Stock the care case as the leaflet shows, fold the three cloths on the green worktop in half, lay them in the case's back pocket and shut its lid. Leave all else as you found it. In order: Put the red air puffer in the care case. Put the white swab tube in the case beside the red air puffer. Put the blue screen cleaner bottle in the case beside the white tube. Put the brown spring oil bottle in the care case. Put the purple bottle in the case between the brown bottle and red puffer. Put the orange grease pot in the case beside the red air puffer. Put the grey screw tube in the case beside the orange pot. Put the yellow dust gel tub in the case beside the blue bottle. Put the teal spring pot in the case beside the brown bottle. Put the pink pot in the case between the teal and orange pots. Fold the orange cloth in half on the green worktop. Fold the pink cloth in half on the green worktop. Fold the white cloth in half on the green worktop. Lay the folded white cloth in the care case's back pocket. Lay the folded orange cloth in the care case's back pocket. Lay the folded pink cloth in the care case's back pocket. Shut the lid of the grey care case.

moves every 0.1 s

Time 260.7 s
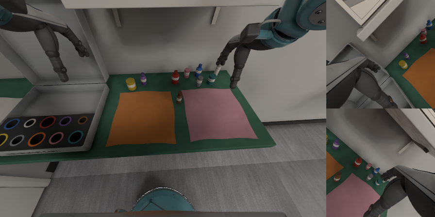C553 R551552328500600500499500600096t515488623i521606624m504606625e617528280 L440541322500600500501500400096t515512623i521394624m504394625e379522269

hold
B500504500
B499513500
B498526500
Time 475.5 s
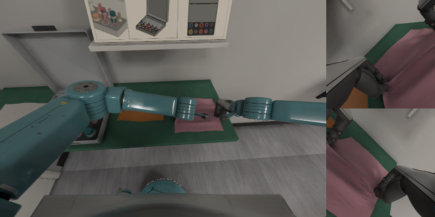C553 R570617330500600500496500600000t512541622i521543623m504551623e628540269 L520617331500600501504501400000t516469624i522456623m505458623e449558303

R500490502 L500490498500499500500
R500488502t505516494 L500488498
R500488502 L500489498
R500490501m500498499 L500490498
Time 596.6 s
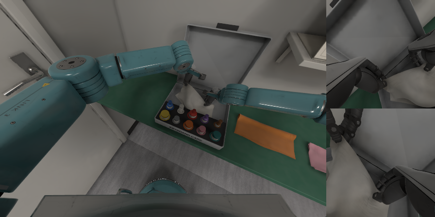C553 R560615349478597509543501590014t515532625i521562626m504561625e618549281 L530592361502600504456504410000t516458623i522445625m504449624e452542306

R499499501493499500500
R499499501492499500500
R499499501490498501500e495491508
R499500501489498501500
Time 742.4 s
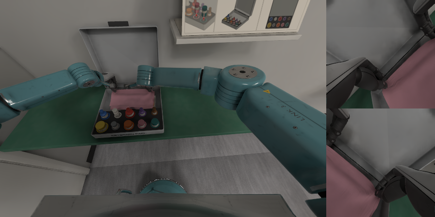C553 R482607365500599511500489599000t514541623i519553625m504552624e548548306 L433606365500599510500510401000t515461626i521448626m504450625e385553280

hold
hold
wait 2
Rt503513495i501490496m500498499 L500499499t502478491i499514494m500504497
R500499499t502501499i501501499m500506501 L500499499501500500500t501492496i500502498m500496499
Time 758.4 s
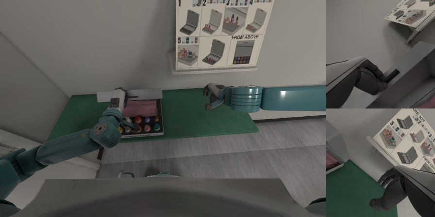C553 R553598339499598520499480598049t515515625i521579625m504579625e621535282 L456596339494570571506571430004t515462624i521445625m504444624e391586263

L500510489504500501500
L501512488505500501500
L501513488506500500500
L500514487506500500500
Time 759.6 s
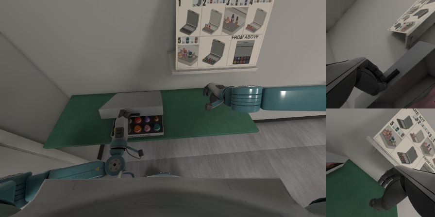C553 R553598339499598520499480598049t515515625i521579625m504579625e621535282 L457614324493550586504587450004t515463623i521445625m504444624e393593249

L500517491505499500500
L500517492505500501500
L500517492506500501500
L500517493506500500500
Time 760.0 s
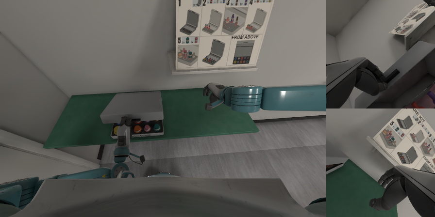C553 R553598339499598520499480598049t515515625i521579625m504579625e621535282 L458621321493542591503591458004t515463623i521445625m504444624e396596246

L500518493505500500500
L500518493505500501500e510506501
L500518494505499501500m501501500
L500518495505499500500
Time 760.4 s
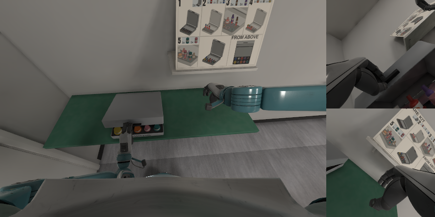C553 R553598339499598520499480598049t515515625i521579625m504579625e621535282 L458628318492534594503594466004t515463623i521445625m504444624e401599246

L500519495505500500500
L500518496505500500500
L500517496505500501500
L499516497505500501500
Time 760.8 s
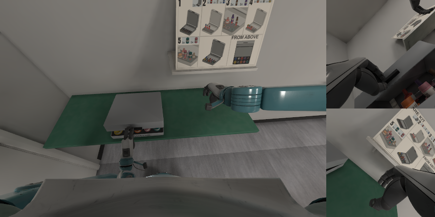C553 R553598339499598520499480598049t515515625i521579625m504579625e621535282 L458636315492526596502597474004t515463623i521445625m505444624e407603245

L499515498504499500500
L500514498503499500500
L499513499503500501500
L499511499503500501500
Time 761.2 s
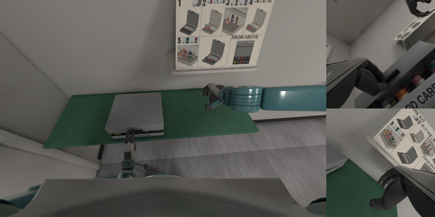C553 R553598339499598520499480598049t515515625i521579625m504579625e621535282 L458641314492520598501598480004t515463623i521445625m505444624e413605245

L499510500502499500500
L499509500502499500500
L500507500502500500500
L499506500
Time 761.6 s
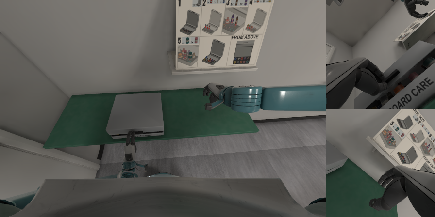C553 R553598339499598520499480598049t515515625i521579625m504579625e621535282 L458644314492516598502599484004t515463623i521445625m505444624e418607246

L499505501501500500500
L499504501
L499502501500499500500
L499501501
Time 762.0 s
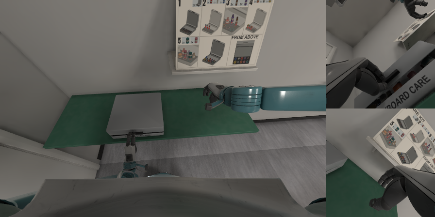C553 R553598339499598520499480598049t515515625i521579625m504579625e621535282 L458646314492515599502599485004t515463623i521445625m505444624e420608246

hold
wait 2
L499502501
L499503501501500500500
L499504501
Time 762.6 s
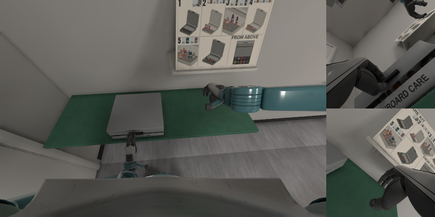C553 R553598339499598520499480598049t515515625i521579625m504579625e621535282 L458646313492514599502599486004t515463623i521445625m505444624e421608246

L499504501501499501500
L499504501501499501500
L499504501
L499504501501500500500
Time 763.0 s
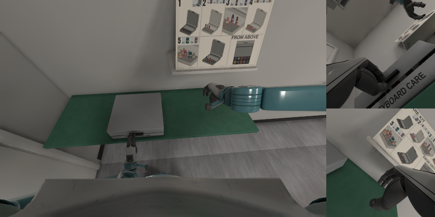C553 R553598339499598520499480598049t515515625i521579625m504579625e621535282 L458648313492513599501599487004t515463623i521445625m505444624e424609246

L499504501
L499504501
L499503501500499500500
L499503501501499500500
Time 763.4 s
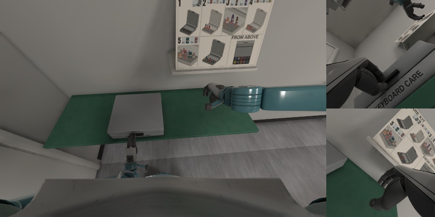C553 R553598339499598520499480598049t515515625i521579625m504579625e621535282 L458650313492511599501599489004t515463623i521445625m505444624e427609246

L499503501
hold
L499502501500500500500
L499503501
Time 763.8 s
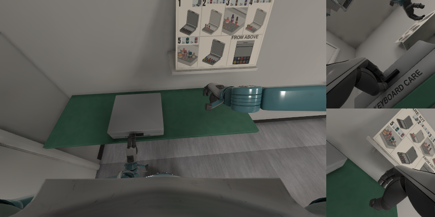C553 R553598339499598520499480598049t515515625i521579625m504579625e621535282 L458650313492510599501600490004t515463623i521445625m505444625e430610247

L499504501
hold
L500500501500500500500m500504498
hold
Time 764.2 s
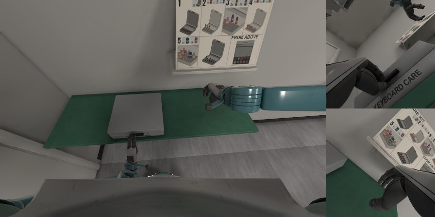C553 R553598339499598520499480598049t515515625i521579625m504579625e621535283 L458650313492509599501600491004t515462623i521444625m505443625e431610247

hold
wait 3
L500500501499499500500t501493498i500505498m500502499
Lt500499500i500501500m500501500
Lt500501500i500499500m500499500
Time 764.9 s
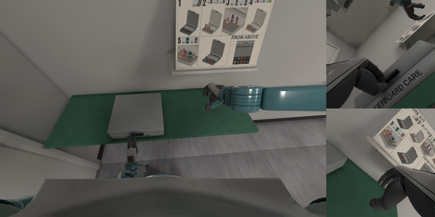C553 R553598339499598520499480598049t515515625i521579625m504579625e621535282 L458650313492510599502600491005t515463623i521444625m505443624e430610247

Lt500501500i500498500m500498500
Lt500502500i500498500m500497500
Lt500502500i500497500m500497500
L500500501t500508500i500490500m500492500
Lt500514501i500482500m500487501
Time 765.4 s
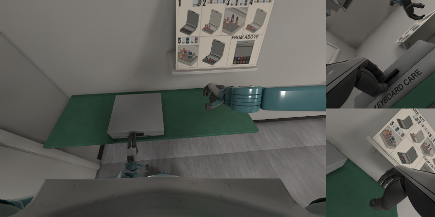C553 R553598339499598520499480598049t515515625i521579625m504579625e621535282 L458650313492510599501600490013t515467623i521440625m505438624e430610247

Lt500518501i499475500m500483501
Lt500519501i499470499m500486501
Lt500513500i499475498m500483500
Li500483498m499486500
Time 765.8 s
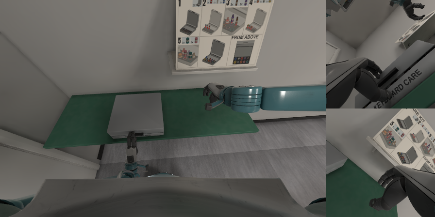C553 R553598339499598520499480598049t515515625i521579625m504579625e621535282 L458650313492510599501600490058t515488625i520409624m505421625e430610247

Li501498500m499487500
Li501509502
Li501512502
hold
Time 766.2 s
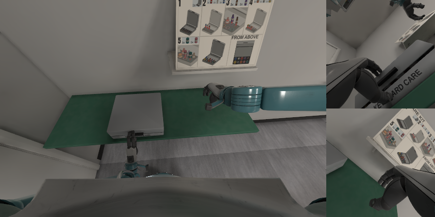C553 R553598339499598520499480598049t515515625i521579625m504579625e621535282 L458650313492509599501600491064t515491624i521411625m504412624e430610247

Li500505501m500498501
L500500500i500504501m500499501
L500500499m500500501
L500500496i500502500m500503500
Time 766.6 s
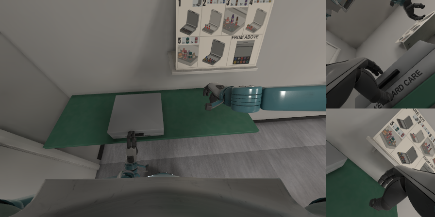C553 R553598339499598520499480598049t515515625i521579625m504579625e621535282 L458650313491509599502600491063t515491624i521416626m504410625e430610246

L500499491m500505500
L501498488i500500499
L501498486i500499500
L501496485499500500500e490499488
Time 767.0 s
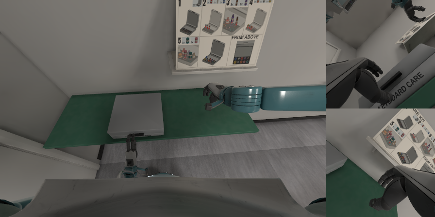C553 R553598339499598520499480598049t515515625i521579625m504579625e621535282 L459650308492510599502600490060t515491624i521417625m504415625e428610244

L499493485498500500500e483498484
L497487487496500500500e473495485
L494481489494500500500e466491487
L493477490493500500500
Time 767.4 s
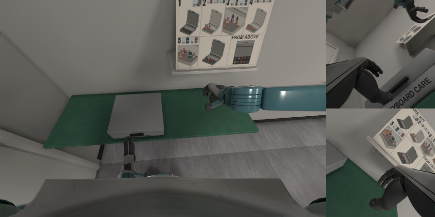C553 R553598339499598520499480598049t515515625i521579625m504579625e621535282 L457645302491516598502599484060t515491624i521416626m504415625e417607237

L493476491493501500500
L493476491493501500500
L492476492493500499500
L491476492493500499500
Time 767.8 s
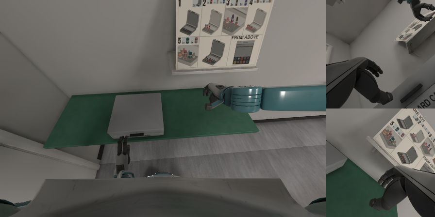C553 R553599339499598520499480598049t515515625i521579625m504579625e621535282 L454635298491528596502596472060t515491624i521416626m504415625e403601233

L491476493494500500500
L489477494495500500500
L487479495496500499500
L486481495496500500500
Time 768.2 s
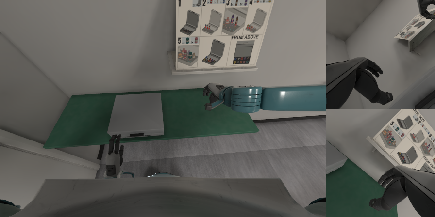C553 R553599339499598520499480598049t515515625i521579625m504579625e621535282 L449625295492537593503593463060t515491624i521416626m504415625e392594231

L487483496497500500500
L488486497498500500500
L490489498
L492491498499500500500
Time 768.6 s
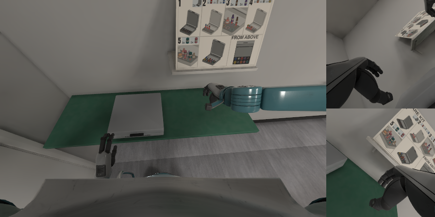C553 R553599339499598520499480598049t515515625i521579625m504579625e621535282 L444619294492540591503591460060t515491624i521416626m504415625e386587230

L494493499
L496495499
L498497500
L499499500
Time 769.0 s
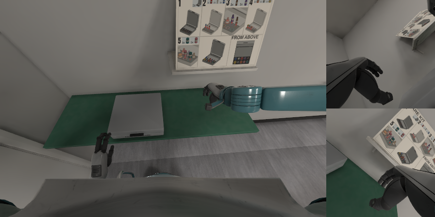C553 R553599339499598520499480598049t515515625i521579625m504579625e621535282 L442617293492541591503591459060t515491624i521416626m504415625e384585230

hold
hold
hold
hold
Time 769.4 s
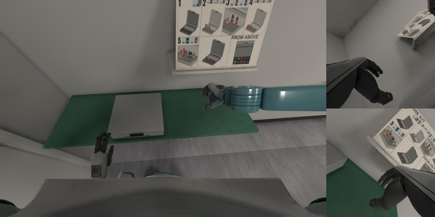C553 R553599339499598520499480598049t515515625i521579625m504579625e621535282 L442617293492541591503591459060t515491624i521416626m504415625e384585230

hold
hold
hold
hold
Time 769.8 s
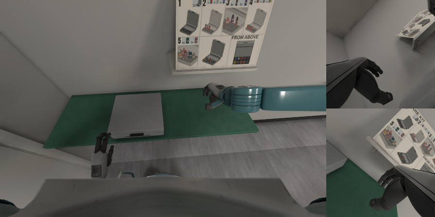C553 R553599339499598520499480598049t515515625i521579625m504579625e621535282 L442617293492541591503591459060t515491624i521416626m504415625e384585230

done
